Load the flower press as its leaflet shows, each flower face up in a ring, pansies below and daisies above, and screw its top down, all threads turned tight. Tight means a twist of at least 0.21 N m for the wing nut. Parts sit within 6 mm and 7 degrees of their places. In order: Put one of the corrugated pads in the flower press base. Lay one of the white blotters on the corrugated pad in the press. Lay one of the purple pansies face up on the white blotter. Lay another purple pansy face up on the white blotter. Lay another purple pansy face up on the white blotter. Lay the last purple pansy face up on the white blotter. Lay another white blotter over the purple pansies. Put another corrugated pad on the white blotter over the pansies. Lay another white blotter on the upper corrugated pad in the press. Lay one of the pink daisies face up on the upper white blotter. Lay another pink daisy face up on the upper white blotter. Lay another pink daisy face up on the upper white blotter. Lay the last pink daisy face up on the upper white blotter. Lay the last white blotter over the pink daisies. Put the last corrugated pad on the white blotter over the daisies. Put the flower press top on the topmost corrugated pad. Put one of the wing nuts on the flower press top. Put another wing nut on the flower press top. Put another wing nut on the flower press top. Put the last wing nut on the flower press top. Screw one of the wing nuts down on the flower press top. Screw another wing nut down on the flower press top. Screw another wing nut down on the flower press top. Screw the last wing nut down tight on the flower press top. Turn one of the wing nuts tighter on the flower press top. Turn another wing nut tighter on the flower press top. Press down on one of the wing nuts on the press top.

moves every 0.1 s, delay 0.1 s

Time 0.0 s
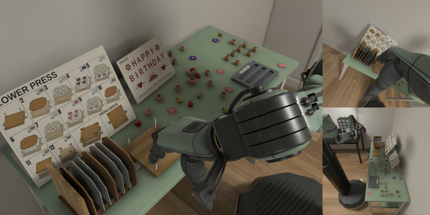C544 R509623324500600500433500575115t519487648i527625649m505626650r484626645e588597362

hold
Rt500498500i500503499m500501500
Rt500490496i500512494m500507496r500503498
Rt499481490i500521488m500515491r500512493
Rt502475483i500526480m500524483r500523485
Rt501478482m500523481r500524482
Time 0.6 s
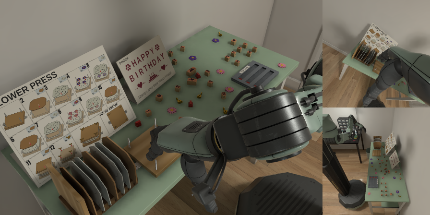C544 R509623324500600500433500575115t519469639i527643641m505640641r484637639e588597362

Rt502487488i500512487m500515487r500515487
Rt497494494i500505493m500507493r500506493
Rt499498497m500503497r500505495
Ri500501498
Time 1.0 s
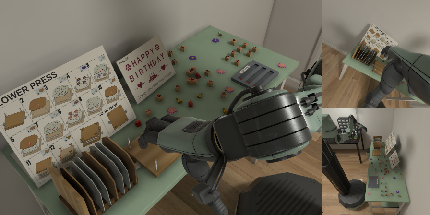C544 R509623324500600500433500575115t519456626i527655627m505655628r484653625e588597362

R500502500
R500506500e500506500
R500512500e500513500
R500517500e500518500
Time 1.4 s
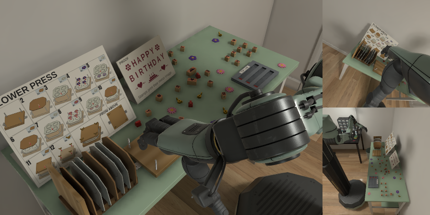C544 R509625324500600500433500575115t519457626i527655626m505656627r484656623e588598362

R500521500e500521500
R500526501e501524501
R501526501e501524501
R500521500e500521500
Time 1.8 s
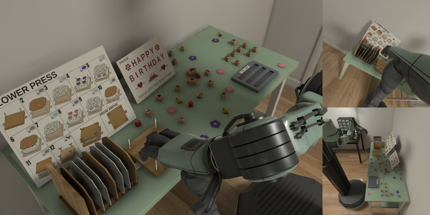C544 R509635324500600500433500575115t519457626i527655626m505656627r484656623e588607362

R500521500e500521500
R500520500e500521500
R500521500e500522500
R500521500e500522500
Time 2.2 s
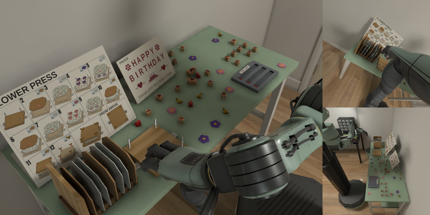C544 R509645324500600500433500575115t519457626i527655626m505656627r484656623e588617362

R501521500e500522500
R501521500e500521500
R500520500e500520500
R500520500e500520500
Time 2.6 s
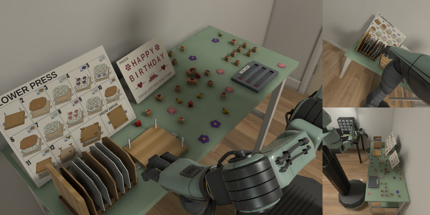C544 R509655324500600500433500575115t519457626i527655626m505656627r484656623e588629362

R500520501e500521500
R500520501e500521500
R500519500e500520500
R500515500e499518499
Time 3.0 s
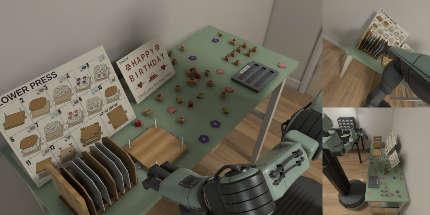C544 R509663324500600500433500575115t519457626i527655626m505656627r484656623e588636362

R500510500e499514499
hold
hold
hold
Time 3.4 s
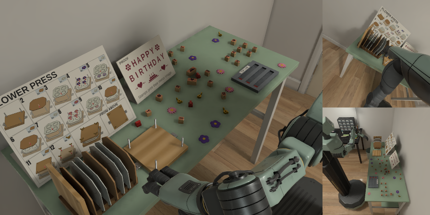C544 R509666324500600500433500575115t519457626i527655626m505656627r484656623e588641361

hold
hold
R498503505498500504500t500502501i500497502m500498502r500498502
R496506512495499508500t500506504i500494505m500495505r500495505
R495508519493499511500m500495505r500495505
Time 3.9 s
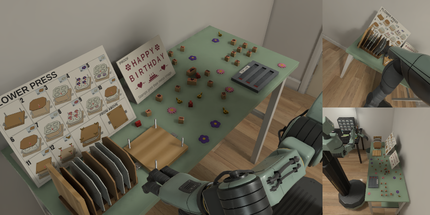C544 R508667325498600499433499575115t519457626i527655626m505656627r484656623e588643362

R494508525491500513500t501504505i500496504m500495505r500495505
R496508530489501514500t500502502i499500500m500499500
R497508533489502514500t500508505i500496502m500497500
R497507534489502514500t500501501i500501500m500499500
